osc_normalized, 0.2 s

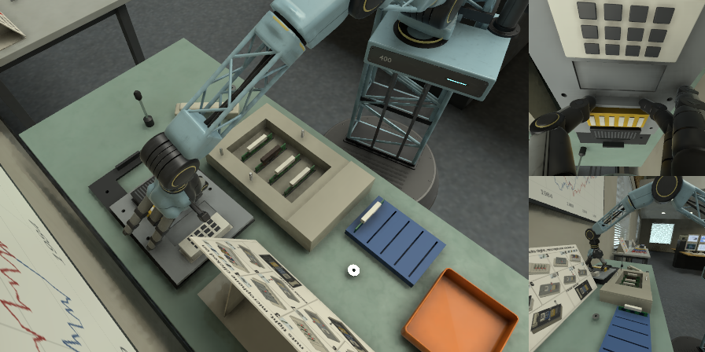R 841 -332 68, -6 -23 -97, 96 -27 1, 72, tips 0 -47 175, 30 107 171, 0 48 178, -30 126 155. Base. Camera 1115 100 899, -46 -30 -84, -50 87 -3

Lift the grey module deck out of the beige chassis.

[-0.001, 0.004, -0.028, 0.000, 0.000, 0.000, 0.24, 0.000, 0.000, 0.000, 0.000, 0.000, 0.000, 0.000, 0.000, 0.000, 0.000, 0.000, 0.000, 0.000, 0.000, 0.000]
